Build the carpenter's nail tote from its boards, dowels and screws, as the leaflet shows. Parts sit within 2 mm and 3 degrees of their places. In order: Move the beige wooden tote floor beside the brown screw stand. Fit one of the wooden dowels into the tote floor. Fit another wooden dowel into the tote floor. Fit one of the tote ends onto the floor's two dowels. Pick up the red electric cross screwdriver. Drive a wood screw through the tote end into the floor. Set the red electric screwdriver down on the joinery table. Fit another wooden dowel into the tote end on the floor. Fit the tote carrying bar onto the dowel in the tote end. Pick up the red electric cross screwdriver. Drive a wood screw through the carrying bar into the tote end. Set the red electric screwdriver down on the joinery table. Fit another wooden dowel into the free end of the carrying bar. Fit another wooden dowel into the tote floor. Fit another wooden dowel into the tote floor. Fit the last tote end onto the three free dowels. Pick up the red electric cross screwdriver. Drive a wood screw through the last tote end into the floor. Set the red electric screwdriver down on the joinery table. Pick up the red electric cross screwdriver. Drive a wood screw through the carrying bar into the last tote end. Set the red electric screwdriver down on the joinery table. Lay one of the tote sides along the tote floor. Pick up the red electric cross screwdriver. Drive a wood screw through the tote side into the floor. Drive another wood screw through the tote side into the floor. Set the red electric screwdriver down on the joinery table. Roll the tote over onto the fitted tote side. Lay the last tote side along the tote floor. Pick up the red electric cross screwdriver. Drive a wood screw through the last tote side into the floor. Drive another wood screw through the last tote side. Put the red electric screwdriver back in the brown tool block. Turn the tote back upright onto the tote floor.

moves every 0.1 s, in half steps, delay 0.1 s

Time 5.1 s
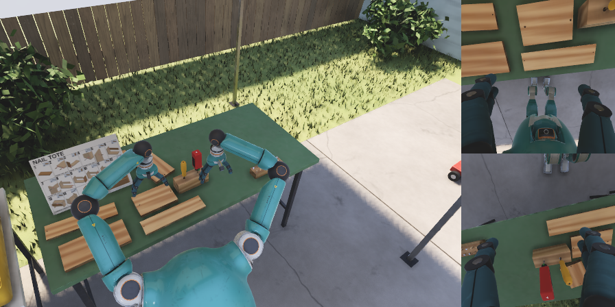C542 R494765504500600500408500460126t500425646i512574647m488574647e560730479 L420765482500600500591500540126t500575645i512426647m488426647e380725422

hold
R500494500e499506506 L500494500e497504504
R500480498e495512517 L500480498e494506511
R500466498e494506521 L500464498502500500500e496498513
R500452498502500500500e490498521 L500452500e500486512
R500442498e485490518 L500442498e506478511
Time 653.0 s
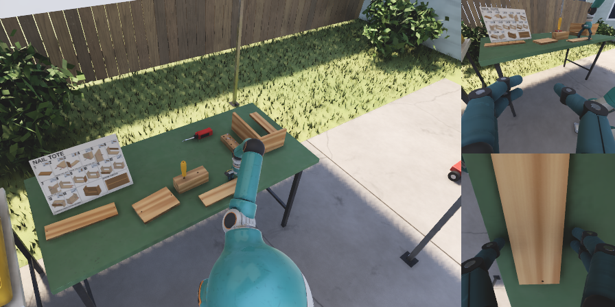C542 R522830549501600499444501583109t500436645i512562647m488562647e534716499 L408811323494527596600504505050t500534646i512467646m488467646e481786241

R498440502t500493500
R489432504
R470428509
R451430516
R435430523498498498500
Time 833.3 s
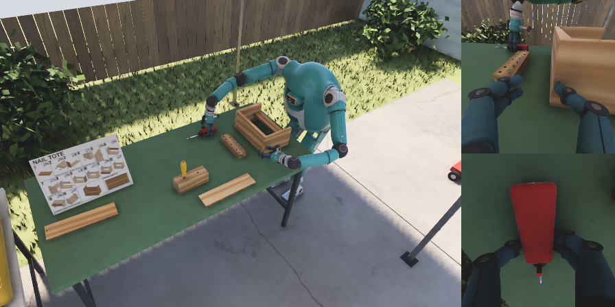C542 R472827660483598489555500417038t500472647i512527647m488527648e526764727 L565816607436526573576504565050t500534645i512467646m488467646e673794589

Rt500527488i500482493m500481492
Rt500540478i500471487m500470486
Ri500470488m500469487
Rt500540478i500468487m500467486
hold
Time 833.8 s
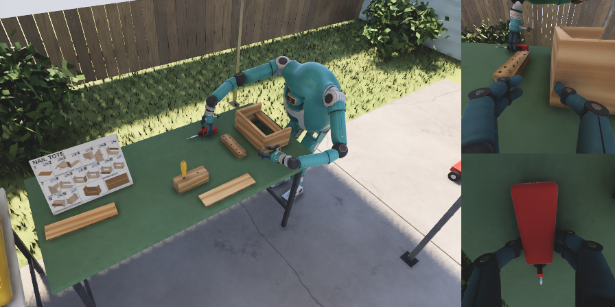C542 R472827660484598489555500417035t500474645i512526646m488526646e526764727 L565816607436526573576504565050t500534645i512467646m488467646e673794589

hold
hold
hold
R500496500
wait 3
R500480500
R500462500
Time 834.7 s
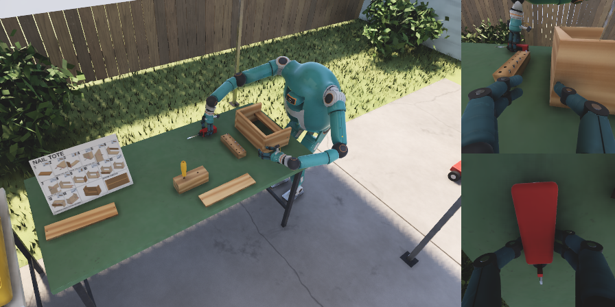C542 R472827660484598489555500417035t500474645i512526646m488526646e525763727 L565816607436526573576504565050t500534645i512467646m488467646e673794589

R502448500
R504448501500502498500e493468505
R507452497499508494500
R511458496498514489500
R515466494497520483500
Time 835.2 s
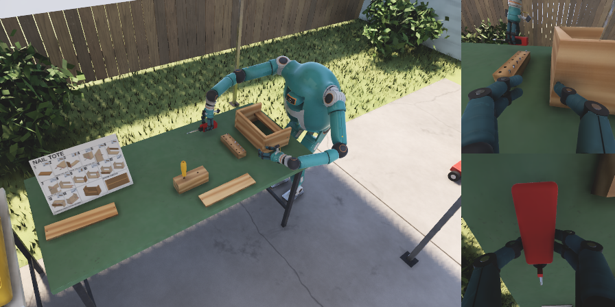C542 R473814660486598489552498414035t500474645i512526646m488526646e524756728 L565816607436526573576504565050t500534645i512467646m488467646e673794589

R517470495495526481500
R521474495494530479500
R521474494494530479500
R521474494494528479500
R521472494494528479500
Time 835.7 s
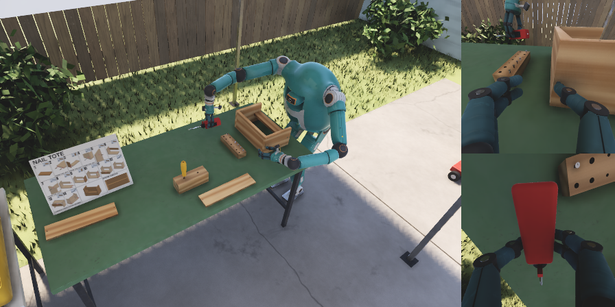C542 R479807658501599486527486405035t500474645i512526646m488526646e525754725 L565816607436526573576504565050t500534645i512467646m488467646e673794589

R519474497490528478500
R519474497485526479500
R519478497483526479500
R521478497483524479500
R519478497483524481500
